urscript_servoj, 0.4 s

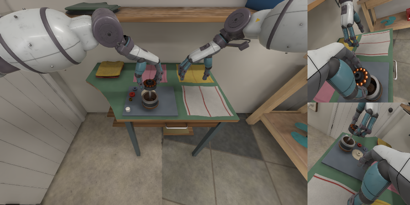R joints -33 128 63 96 -46 56 122, 745 -208 896, -1 0 -100, 9 100 0, 96, tips 21 -1 153, 34 116 155, 9 116 155. L joints 122 47 -80 117 86 -61 17, 663 19 921, -8 -5 -100, -57 82 1, 56, tips 21 -18 153, 34 -95 155, 9 -95 155. Torso joints 289. Base. Head 0 48. Camera 254 0 1237, 67 0 -74, 0 -100 0
servoj([-0.5732, 2.2271, 1.0918, 1.6732, -0.8111, 0.9760, 2.1256]) # right
rq_move(49) # right
set_thumb([0.021, -0.001, 0.153]) # right
set_index([0.034, 0.116, 0.155]) # right
set_middle([0.009, 0.116, 0.155]) # right
servoj([2.1378, 0.8159, -1.4011, 2.0412, 1.5069, -1.0668, 0.3043]) # left
rq_move(134) # left
set_thumb([0.021, -0.018, 0.153]) # left
set_index([0.034, -0.095, 0.155]) # left
set_middle([0.009, -0.095, 0.155]) # left
set_torso([0.289])
set_base([0.000, 0.000, 0.0000])
set_head([0.0010, 0.8381])

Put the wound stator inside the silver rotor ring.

servoj([-0.5729, 2.2263, 1.0918, 1.6740, -0.8113, 0.9759, 2.1258]) # right
set_middle([0.009, 0.117, 0.155]) # right
servoj([2.1171, 0.8252, -1.4024, 2.0538, 1.4829, -1.0430, 0.3074]) # left
rq_move(166) # left
set_thumb([0.022, -0.030, 0.152]) # left
set_index([0.033, -0.090, 0.155]) # left
set_middle([0.009, -0.091, 0.154]) # left
set_head([-0.0010, 0.8378])
